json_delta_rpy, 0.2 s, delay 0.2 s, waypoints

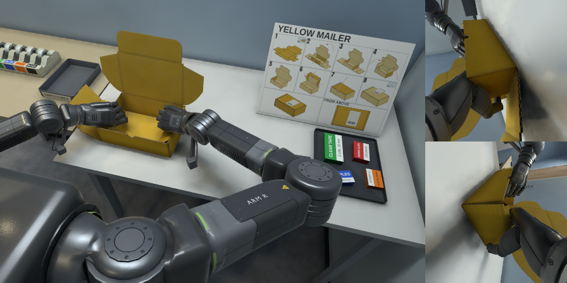R 531 -103 38, 67 10 -74, -5 100 9, 50, tips 15 16 124, 21 85 125, 4 78 125, -12 78 121, -28 81 109. L 534 105 32, 84 2 -55, -3 100 0, 7, tips 17 -31 107, 18 -62 108, 6 -43 74, -9 -40 66, -21 -39 59. Base. Camera -53 -335 712, 63 12 -77, 22 -97 3

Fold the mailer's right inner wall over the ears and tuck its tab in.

{"right": {"position": {"x": 1.0, "y": 0.2, "z": -1.5}, "rotation": {"roll": -0.1, "pitch": -0.2, "yaw": 0.1}, "grip": 0.52, "thumb": {"thumb_x": 0.1, "thumb_y": 0.5, "thumb_z": 0.0}, "index": {"index_x": 0.2, "index_y": -2.4, "index_z": 0.1}, "middle": {"middle_x": 0.0, "middle_y": 0.7, "middle_z": 0.0}, "ring": {"ring_x": 0.0, "ring_y": 0.2, "ring_z": 0.0}, "little": {"little_x": 0.1, "little_y": 0.2, "little_z": 0.0}}, "left": {"position": {"x": 4.3, "y": -1.1, "z": 2.0}, "rotation": {"roll": 0.0, "pitch": -5.5, "yaw": 0.1}, "grip": 0.00, "thumb": {"thumb_x": 1.1, "thumb_y": -10.7, "thumb_z": -5.1}, "index": {"index_x": 1.6, "index_y": 10.4, "index_z": -4.9}, "middle": {"middle_x": 0.0, "middle_y": 0.1, "middle_z": -2.1}, "ring": {"ring_x": -0.5, "ring_y": 0.0, "ring_z": -2.5}, "little": {"little_x": 0.5, "little_y": 0.0, "little_z": -3.1}}, "base": {"forward": 0.2, "left": -0.3, "turn_left": 0.0}}
